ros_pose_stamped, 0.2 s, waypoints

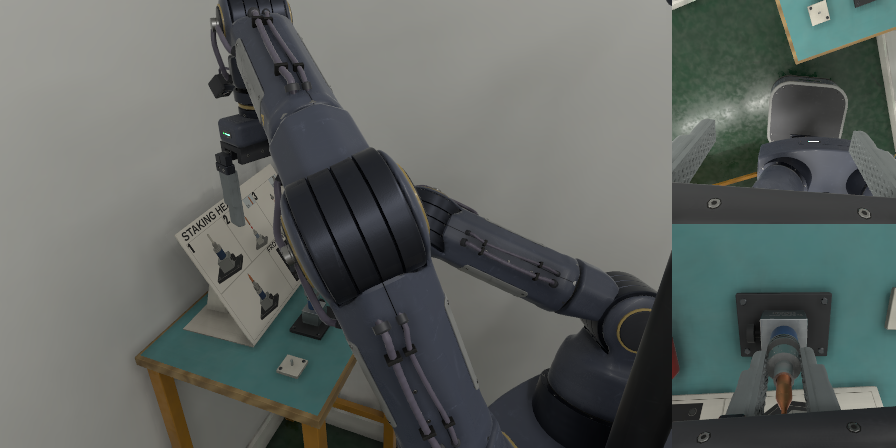R 628 -33 102, 0 0 -100, -48 88 0, 25. L 410 177 464, 0 0 -100, 0 -100 0, 110. Base. Camera -82 493 736, 67 -57 -47, -67 -74 -5
right_pose: {position: {x: 0.6284, y: -0.0333, z: 0.1024}, orientation: {x: -0.250, y: 0.968, z: 0.000, w: 0.000}}
right_gripper: {position: 0.0252}
left_pose: {position: {x: 0.4099, y: 0.1769, z: 0.4642}, orientation: {x: 1.000, y: 0.000, z: -0.001, w: 0.000}}
left_gripper: {position: 0.1100}
base: {forward: 0.0000, left: 0.0000, turn_left: 0.000}

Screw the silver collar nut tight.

right_pose: {position: {x: 0.6283, y: -0.0328, z: 0.1026}, orientation: {x: -0.252, y: 0.968, z: 0.000, w: -0.001}}
right_gripper: {position: 0.0193}
left_pose: {position: {x: 0.4100, y: 0.1770, z: 0.4641}, orientation: {x: 1.000, y: 0.000, z: -0.001, w: 0.000}}
base: {forward: -0.0002, left: 0.0000, turn_left: 0.000}
